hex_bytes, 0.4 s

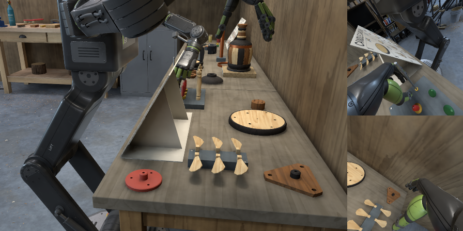R 174 89 790, 0 100 0, 99 0 -12, 96, tips 15 -12 123, 21 106 124, 4 106 125, -13 107 122, -28 104 102. L 22 347 1301, -19 97 12, 38 -4 93, 30, tips 15 -24 124, 24 -69 125, 6 -69 125, -10 -41 66, -21 -39 60. Base. Camera 464, 0 36 93, 100 -1 0

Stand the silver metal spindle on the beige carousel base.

7FF8008008008008000008008008008008008008008008008008008008008008008A87F7832800800800B1A800800800800800800800800800800800800800800800800800800
